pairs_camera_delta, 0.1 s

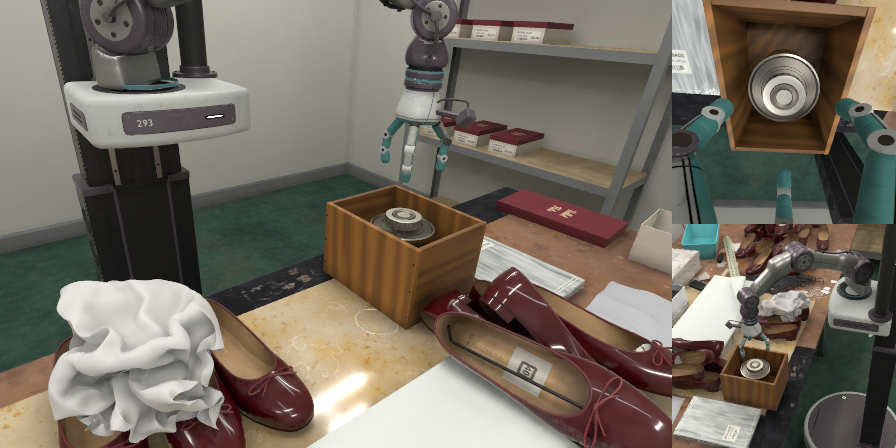R 129 -101 711, -6 90 44, -97 4 -23, 96, tips 0 -55 124, 48 27 123, -48 28 123. Camera 455, 5 -90 -44

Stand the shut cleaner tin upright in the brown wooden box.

position x=+0 y=-8 z=-4 rotation rx=-0.1 ry=-0.1 rz=+0.2 grip=+1 thumb thumb_x=+0 thumb_y=+0 thumb_z=+0 index index_x=+0 index_y=+0 index_z=+0 middle middle_x=-1 middle_y=+1 middle_z=+0
